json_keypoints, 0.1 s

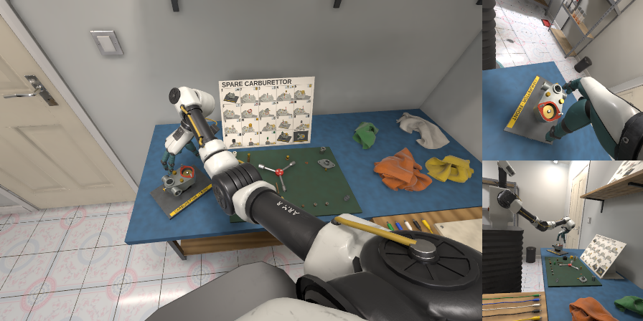R 570 -54 143, 1 2 -100, -22 98 2, 96, tips 16 -11 123, 23 105 125, 6 101 126, -10 40 66, -21 39 59. Base. Head -26 49. Camera 70 -36 694, 58 -28 -76, -43 -90 1
{"arm": {"points": [569.4, -56.4, 262.8, 582.8, -110.6, 141.8, 557.8, 2.6, 143.9], "thumb": [16.4, -11.1, 123.5], "index": [23.0, 105.0, 124.5], "middle": [5.7, 101.1, 126.1], "ring": [-10.2, 39.8, 66.1], "little": [-21.3, 38.7, 59.5]}, "base": [0.0, 0.0, 0.000], "head": [-0.448, 0.851]}

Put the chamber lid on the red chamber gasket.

{"arm": {"thumb": [14.7, -11.9, 123.0], "index": [24.0, 105.7, 124.4], "middle": [6.0, 106.2, 124.9], "ring": [-10.2, 39.7, 66.1], "little": [-20.5, 39.1, 58.7]}, "base": [0.0, 0.1, 0.000], "head": [-0.446, 0.851]}
